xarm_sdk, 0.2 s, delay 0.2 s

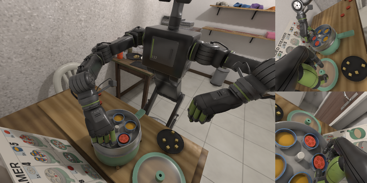R 601 67 949, 0 0 -100, 24 97 0, 27, tips 16 18 106, 16 76 108, 6 44 74, -10 40 66, -21 40 58. L 407 312 1067, 1 0 -100, -50 86 -1, 9, tips 15 -29 124, 15 -64 125, 6 -43 75, -10 -40 66, -21 -39 59. Base. Camera 772 302 1378, -67 -45 -59, -60 80 8
right.set_servo_cartesian([601.4, 66.8, 949.3, 179.9, -0.1, 165.9])
right.set_gripper_position(240)
right.move_thumb(16.4, 17.8, 106.3)
right.move_index(16.2, 76.2, 107.9)
right.move_middle(6.2, 43.6, 73.9)
right.move_ring(-9.8, 39.8, 65.9)
right.move_little(-21.2, 40.0, 58.4)
left.set_servo_cartesian([407.3, 312.4, 1067.3, -179.6, 0.6, -149.8])
left.set_gripper_position(81)
left.move_thumb(15.2, -29.5, 124.3)
left.move_index(15.3, -63.9, 125.3)
left.move_middle(6.4, -43.3, 74.6)
left.move_ring(-10.0, -40.1, 66.4)
left.move_little(-21.0, -38.9, 59.3)
base.move(0.0, 0.0, 0.0)

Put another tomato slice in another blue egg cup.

right.set_servo_cartesian([591.9, 51.4, 972.4, 180.1, -0.2, 165.4])
right.move_thumb(15.6, 17.4, 106.6)
right.move_index(16.2, 76.8, 107.4)
right.move_middle(6.2, 43.6, 74.0)
right.move_ring(-9.9, 39.9, 66.2)
right.move_little(-21.3, 39.0, 59.3)
left.set_servo_cartesian([407.4, 312.8, 1067.1, -179.5, 0.5, -149.8])
left.set_gripper_position(80)
left.move_thumb(15.1, -29.6, 124.3)
left.move_index(14.7, -64.0, 125.5)
left.move_middle(6.3, -43.3, 75.0)
left.move_ring(-9.8, -40.2, 66.8)
left.move_little(-21.5, -38.9, 58.9)
